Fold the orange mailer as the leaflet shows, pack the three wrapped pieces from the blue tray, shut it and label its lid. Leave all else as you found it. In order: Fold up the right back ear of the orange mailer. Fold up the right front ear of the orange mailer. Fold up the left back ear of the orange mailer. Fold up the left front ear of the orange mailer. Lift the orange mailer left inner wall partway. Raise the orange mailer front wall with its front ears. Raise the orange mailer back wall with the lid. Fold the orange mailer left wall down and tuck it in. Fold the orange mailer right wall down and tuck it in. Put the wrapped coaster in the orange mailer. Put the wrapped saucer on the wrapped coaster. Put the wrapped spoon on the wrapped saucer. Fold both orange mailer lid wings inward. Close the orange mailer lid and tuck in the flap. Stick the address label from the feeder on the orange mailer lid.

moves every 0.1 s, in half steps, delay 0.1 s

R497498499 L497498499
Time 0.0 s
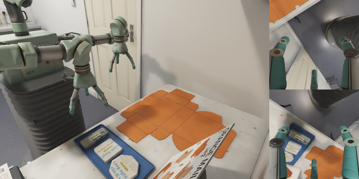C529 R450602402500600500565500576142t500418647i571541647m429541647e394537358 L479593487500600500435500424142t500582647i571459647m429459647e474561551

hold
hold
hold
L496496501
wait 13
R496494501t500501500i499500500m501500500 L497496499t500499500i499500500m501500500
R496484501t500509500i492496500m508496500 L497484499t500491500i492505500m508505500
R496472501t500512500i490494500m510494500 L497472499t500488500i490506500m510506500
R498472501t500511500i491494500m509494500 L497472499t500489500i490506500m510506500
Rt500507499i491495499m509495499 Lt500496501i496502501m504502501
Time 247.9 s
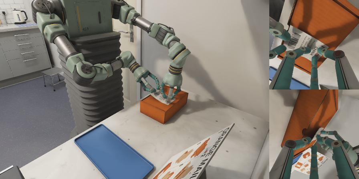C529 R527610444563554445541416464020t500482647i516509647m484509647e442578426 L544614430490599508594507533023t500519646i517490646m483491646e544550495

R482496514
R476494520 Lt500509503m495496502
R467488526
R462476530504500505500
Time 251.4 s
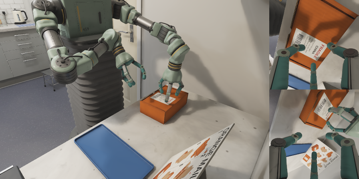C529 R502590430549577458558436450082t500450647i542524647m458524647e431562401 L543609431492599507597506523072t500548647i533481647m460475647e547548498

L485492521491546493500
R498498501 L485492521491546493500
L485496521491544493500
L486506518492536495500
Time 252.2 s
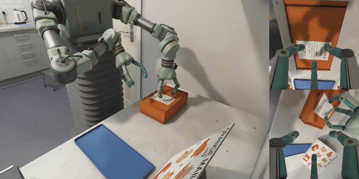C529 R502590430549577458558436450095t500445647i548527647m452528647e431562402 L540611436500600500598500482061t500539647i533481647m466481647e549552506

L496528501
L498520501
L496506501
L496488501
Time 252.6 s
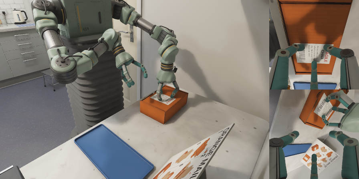C529 R502590430549577458558436450095t500445647i548527647m452528647e431562402 L540614437501600500598499482061t500538647i533481647m466481647e548555507

L500462504m501500500
L511428517e523462508
L525394531
L538374549
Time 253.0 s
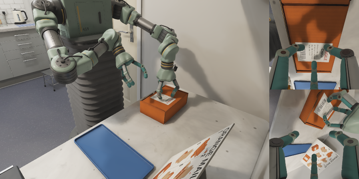C529 R502590430549577458558436450095t500445647i548527647m452528647e431562402 L540611437500600500598500481061t500539647i533481647m467481647e549553507

L544368558
L541380555
L533404545
L520436529
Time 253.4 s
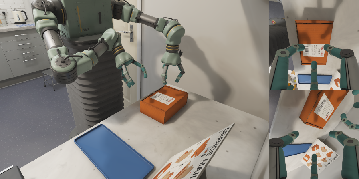C529 R502590430549576458558436450095t500445647i548527647m452528647e431562401 L547592445501600499598499482061t500539647i533481647m467481647e557540514

hold
L502484506
hold
hold
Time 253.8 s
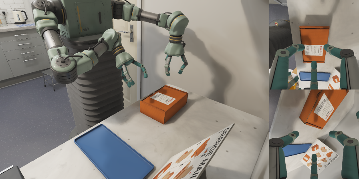C529 R502590430549577458558436450095t500445647i548527647m452528647e431562401 L550585448500600500598500482061t500539647i533481647m467481647e559535517

hold
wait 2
R494496502 L495496498
hold
hold
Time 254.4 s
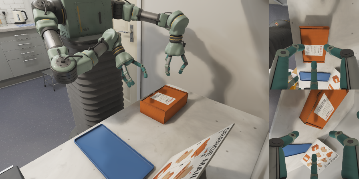C529 R502590430549577458558436450095t500445647i548527647m452528647e431562401 L550585448500600500598500482061t500539647i533481647m467481647e559535517

hold
hold
hold
hold
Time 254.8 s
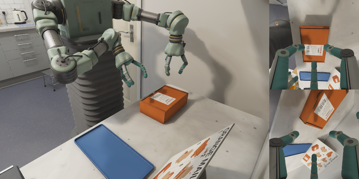C529 R501590430549577458558436450095t500445647i548527647m452528647e432562401 L549584448500600500598500482061t500539647i533481647m467481647e559534517

hold
hold
hold
hold
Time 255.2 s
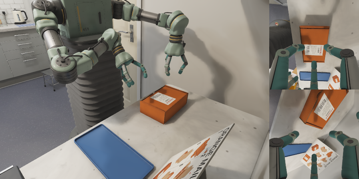C529 R501590430549577458558436450095t500445647i548527647m452528647e432562401 L549584448500600500598500482061t500539647i533481647m467481647e559534517

done
